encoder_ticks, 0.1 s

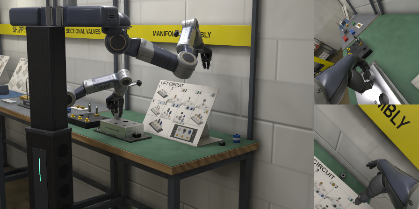R joints 49 73 -53 81 49 -87 21, 605 -331 350, 0 0 -100, 100 -9 0, 96, tips 15 -12 123, 24 105 124, 6 106 125, -10 40 66, -21 39 60. L joints -17 24 -30 83 -25 -114 101, 439 68 94, 1 -1 -100, -41 -91 0, 35, tips 15 -21 124, 24 -72 125, 6 -72 125, -10 -40 66, -22 -39 59. Torso joints 775. Base. Camera -1381 -1355 571, 83 53 -18, 54 -84 0
2604,2877,1442,2975,2607,1059,2286,96,15,-12,123,24,105,124,6,106,125,-10,40,66,-21,39,60,1857,2316,1703,2993,1760,751,3201,35,15,-21,124,24,-72,125,6,-72,125,-10,-40,66,-22,-39,59,775,0,0,2048

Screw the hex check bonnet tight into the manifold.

2605,2876,1442,2977,2607,1058,2287,96,15,-12,123,24,105,124,6,106,125,-10,40,66,-22,39,60,1704,2331,1914,2945,1687,734,3216,30,15,-24,124,24,-68,125,6,-68,125,-10,-41,65,-21,-39,59,775,0,0,2048
